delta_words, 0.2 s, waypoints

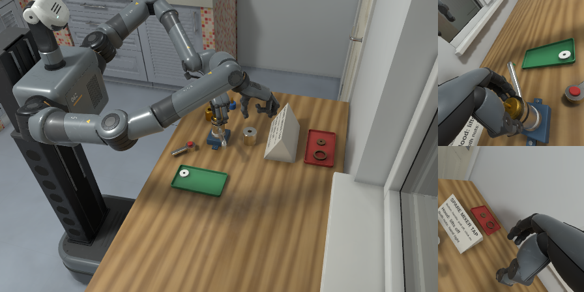R 95 785 957, 2 100 -3, 99 -1 12, 60, tips 17 8 123, 27 85 124, 6 85 125, -13 40 67. L -43 954 1147, 0 100 -1, -42 0 91, 48, tips 14 -13 124, 26 -77 125, 6 -78 125, -14 -43 57. Base. Camera 1077, -3 70 72, 100 4 0

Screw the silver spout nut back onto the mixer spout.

R right 0 tipaway 0 close 1t500500500i500500500m500500500r500500499 L right 1 up 9 away 1 tipaway 0 open 15t501507499i501491499m500491500r500502504 B500500500
